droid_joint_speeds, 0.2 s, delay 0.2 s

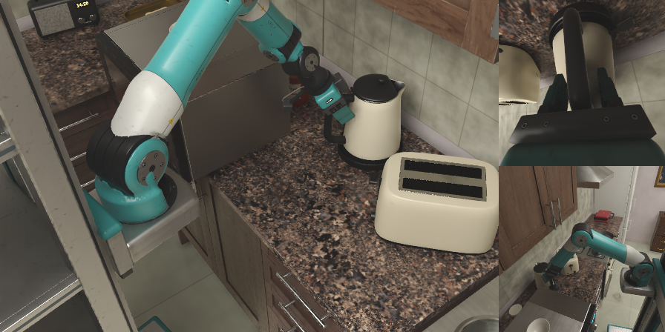R joints -9 53 98 22 3 38, 803 -113 148, 45 -31 -84, 57 82 0, 46. Torso joints 774. Camera -61 -791 1014, 46 56 -69, 72 -69 -8

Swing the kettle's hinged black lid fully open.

[-0.09, -0.37, 0.12, 0.27, 0.02, -0.07, 0.51, 0.000]
